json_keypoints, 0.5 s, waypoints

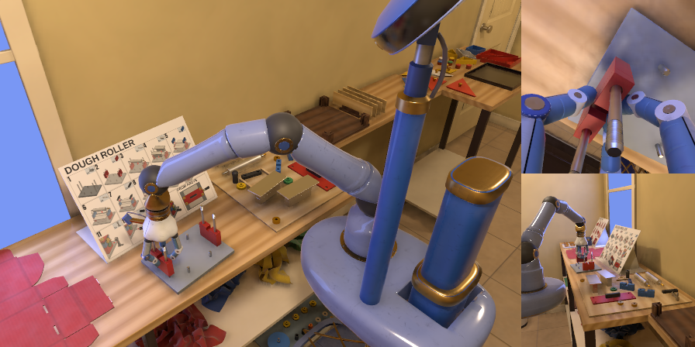R 383 477 64, -1 7 -100, 11 -99 -7, 12, tips 0 -21 146, 6 8 142, -7 8 142. Base. Camera -395 796 909, 62 -53 -58, -66 -75 -1
{"arm": {"points": [384.3, 468.2, 183.3, 381.0, 492.2, 64.7, 384.6, 460.8, 62.5], "thumb": [0.0, -20.8, 145.8], "index": [6.5, 8.1, 142.1], "middle": [-6.5, 8.1, 141.8]}, "base": [0.0, 0.0, 0.000]}

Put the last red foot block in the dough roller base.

{"arm": {"points": [383.8, 466.4, 168.7, 381.5, 485.0, 49.8, 383.7, 465.1, 48.3], "thumb": [0.0, -21.7, 145.7], "index": [5.3, 8.2, 142.0], "middle": [-5.5, 8.1, 141.8]}, "base": [0.1, 0.1, 0.000]}
